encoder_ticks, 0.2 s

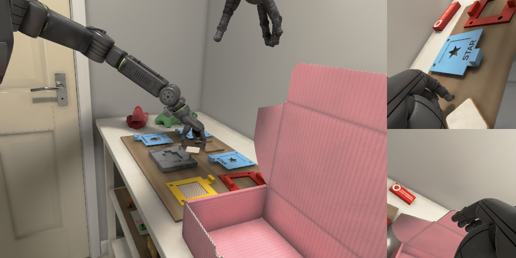R joints 124 14 -110 87 88 -69 74, 575 8 1270, 0 0 -100, 100 0 0, 81, tips 13 -10 103, 18 89 104, 3 90 105, -11 90 102, -24 88 86. L joints 62 61 -94 74 82 -22 1, 566 390 897, 0 0 -100, -97 26 0, 41, tips 13 -3 105, 13 -76 106, 5 -37 62, -8 -34 55, -18 -33 50. Torso joints 849. Base. Camera 405 -477 1262, 17 93 -33, 99 -15 7
3456,2211,799,3039,3045,1260,2887,81,13,-10,103,18,89,104,3,90,105,-11,90,102,-24,88,86,2757,2741,983,2893,2986,1792,2063,41,13,-3,105,13,-76,106,5,-37,62,-8,-34,55,-18,-33,50,849,0,0,2048

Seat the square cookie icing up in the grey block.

3456,2211,799,3038,3045,1260,2887,81,13,-10,103,18,89,104,3,90,105,-11,90,102,-24,88,86,2755,2740,983,2891,2988,1794,2061,41,13,-3,105,13,-76,106,6,-37,62,-8,-34,55,-18,-32,50,849,0,0,2048
